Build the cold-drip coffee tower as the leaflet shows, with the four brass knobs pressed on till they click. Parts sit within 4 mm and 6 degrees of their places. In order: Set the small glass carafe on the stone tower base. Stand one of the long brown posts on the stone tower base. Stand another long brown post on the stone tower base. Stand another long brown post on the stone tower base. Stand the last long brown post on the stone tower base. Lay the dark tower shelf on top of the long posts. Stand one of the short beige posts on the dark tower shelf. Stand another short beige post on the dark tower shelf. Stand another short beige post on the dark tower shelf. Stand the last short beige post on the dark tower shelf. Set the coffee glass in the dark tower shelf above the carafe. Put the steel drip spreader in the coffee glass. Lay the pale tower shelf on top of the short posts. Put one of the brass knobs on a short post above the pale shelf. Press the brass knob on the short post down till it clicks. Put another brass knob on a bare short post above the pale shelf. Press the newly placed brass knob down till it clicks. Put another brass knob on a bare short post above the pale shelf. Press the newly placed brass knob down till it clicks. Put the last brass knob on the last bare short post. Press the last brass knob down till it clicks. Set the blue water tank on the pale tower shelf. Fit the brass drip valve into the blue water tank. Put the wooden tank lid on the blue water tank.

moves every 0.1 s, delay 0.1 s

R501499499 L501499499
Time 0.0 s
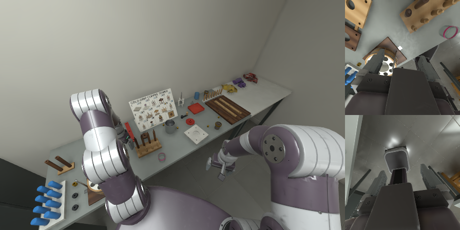C545 R559666310500600500596500472094e556550276 L422673350500600500596500472094e439558316 E516545

R501497499 L501496499
R500491499e500491500 L500490499e500491500
R500482498e500483500 L500482498e500483500
R500475499e500477498 L500475498e500477499
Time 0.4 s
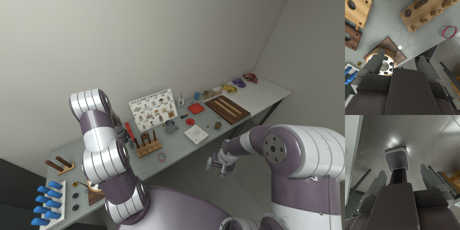C545 R559666310500600500596500472094e556550275 L422672350500600500596500472094e440559315 E516545

R501473498e500476496 L501472498e501476497
R501475499e500477498 L501474499e501477498
R501478499e500479500 L501478499e500479500
R500480499e500480501 L500480499e499480501
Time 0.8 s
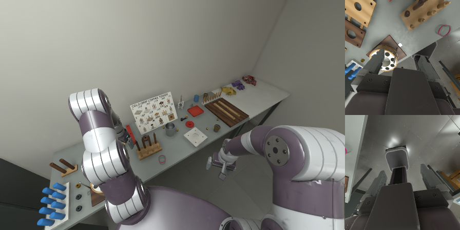C545 R559664310500600500596500472094e556550274 L422671350500600500596500472094e440558315 E516545

R500481499e500480502 L500480499e499480501
R501485499e501482505 L500484499e498482503
R501492499e501490505 L501492499e499490503
hold
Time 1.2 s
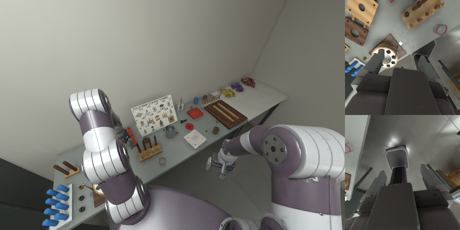C545 R559666310500600500596500472094e556550275 L422673350500600500596500472094e440558315 E516545

hold
hold
hold
hold
B502501506
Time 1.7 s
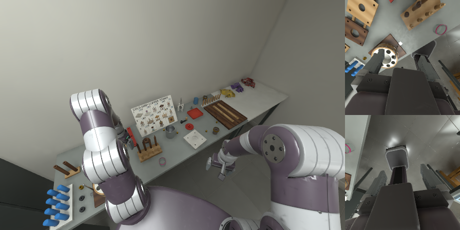C545 R559666310500600500596500472094e556549276 L422673350500600500596500472094e439558316 E516545

B506503516
B510505528
B514507540
B518509551
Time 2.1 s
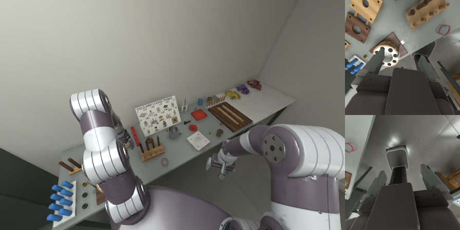C545 R559666310500600500596500472094e556549275 L422673350500600500596500472094e440558317 E516545

B521511560
B524513567
B526514573
B527515578
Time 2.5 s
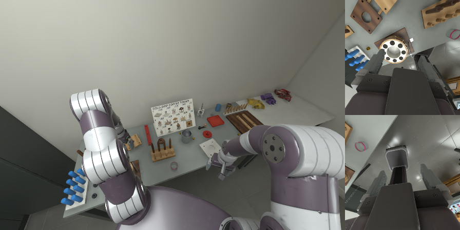C545 R559666310500600500596500472094e557549273 L422673350500600500596500472094e441558316 E516545

B527515581
B528516582
B528515581
B527515578
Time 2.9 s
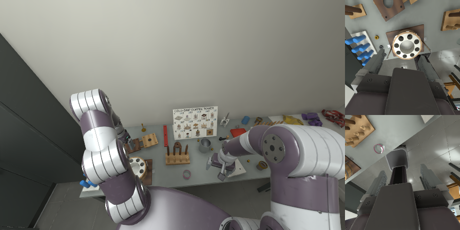C545 R559666310500600500596500472094e557549272 L422673350500600500596500472094e442558316 E516545

B525514573
B523513566
B521511559
B517509550
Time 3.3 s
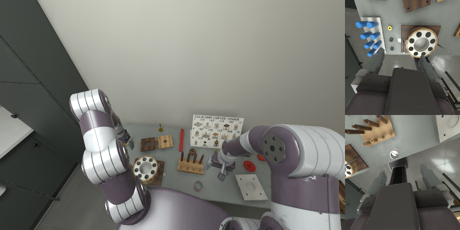C545 R559666310500600500596500472094e557549273 L422673349500600500596500472094e441558315 E516545

B514507539
B510504527
B506502516
hold
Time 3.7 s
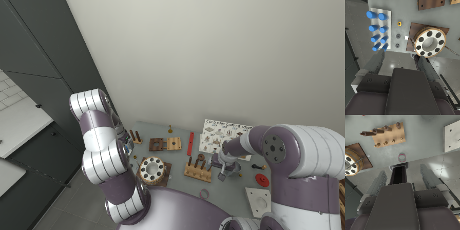C545 R559666309500600500596500472094e557549274 L423673349500600500596500472094e440558315 E516545

hold
hold
hold
hold
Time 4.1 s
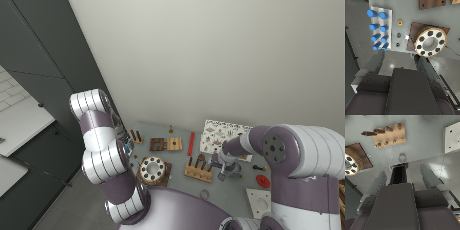C545 R559666310500600500596500472094e556549276 L422673350500600500596500472094e439558316 E516545

R499503495500504500496
R497508490500508500491
R497519488500512500500
R497530489500513500495
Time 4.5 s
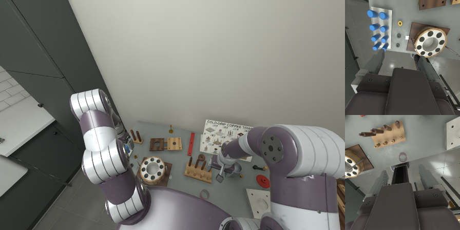C545 R558668308500600500594500465085e556550276 L422673350500600499596500472094e439558316 E516545

R497541491500510500500
R497547492500506500496
R497550489501503500500e500539529 Le500500501
R496550485
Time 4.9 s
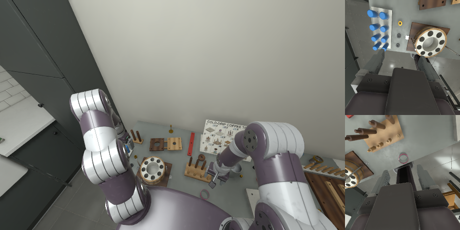C545 R556686305500600499588499453076e556560287 L422673350500600500596500472094e439558316 E516545

R495550481e498545528
R494550478
R495546479
R495540483
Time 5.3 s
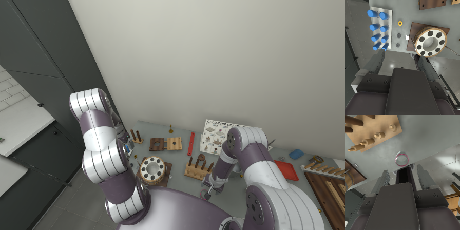C545 R554707298500600499588499452076e555579299 L422672350500600500596500472094e439557316 E516545

R497530489
R499520493
R500510496
hold
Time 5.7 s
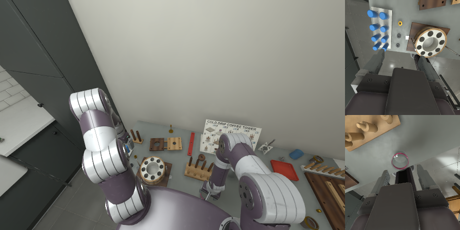C545 R553719294500600500588500452076e553593303 L422672350500600500596500472094e439557315 E516545

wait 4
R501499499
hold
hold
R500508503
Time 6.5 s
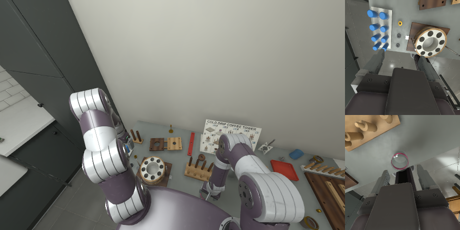C545 R553719294500600500588500452076e553594303 L422672350500600500596500472094e439557316 E516545

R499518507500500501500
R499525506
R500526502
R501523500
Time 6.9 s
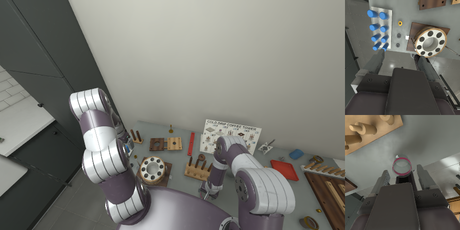C545 R553727297500600500588500452076e553600305 L422672350500600500596500472094e439557316 E516545

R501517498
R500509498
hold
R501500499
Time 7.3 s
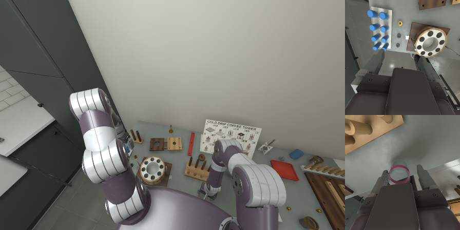C545 R552733297499600500588501452076e553608307 L422672350500600500596500472094e440557315 E516545

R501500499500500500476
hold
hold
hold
